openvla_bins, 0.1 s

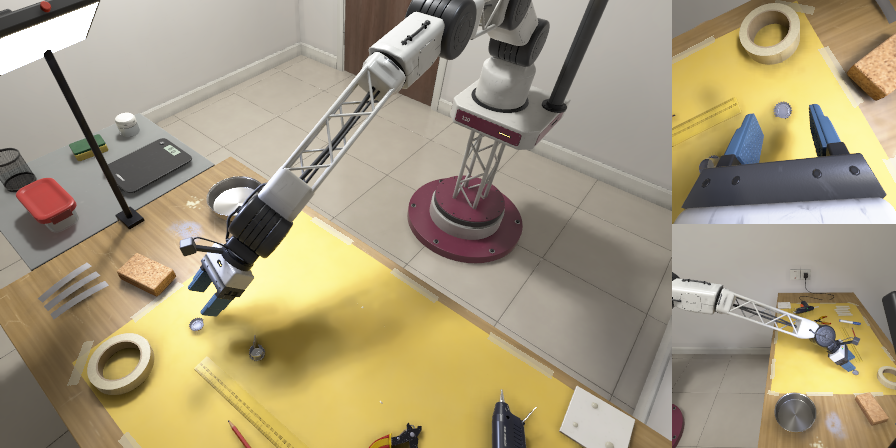R -261 147 841, -63 76 19, -56 -60 57, 58. Camera 778, 0 -69 -73

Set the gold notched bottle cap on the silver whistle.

127 129 128 128 128 128 157
